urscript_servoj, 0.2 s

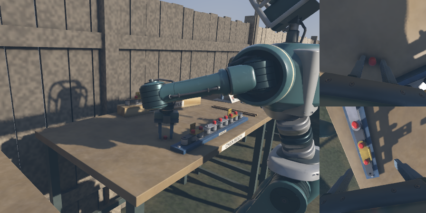R joints 82 76 -81 121 -90 93 -46, 368 -332 142, -1 0 -100, 100 1 -1, 110. L joints 73 35 -89 96 -105 82 16, 462 138 14, 0 -1 -100, -71 -71 1, 40. Torso joints 421. Base. Camera -188 912 417, 65 -72 -25, -74 -67 3
servoj([1.4367, 1.3350, -1.4059, 2.1084, -1.5742, 1.6245, -0.8090]) # right
rq_move(0) # right
servoj([1.2693, 0.6137, -1.5573, 1.6672, -1.8241, 1.4292, 0.2811]) # left
rq_move(162) # left
set_torso([0.421])
set_base([0.000, 0.000, 0.0000])

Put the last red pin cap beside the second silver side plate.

rq_move(255) # left
set_base([0.000, 0.000, 0.0002])
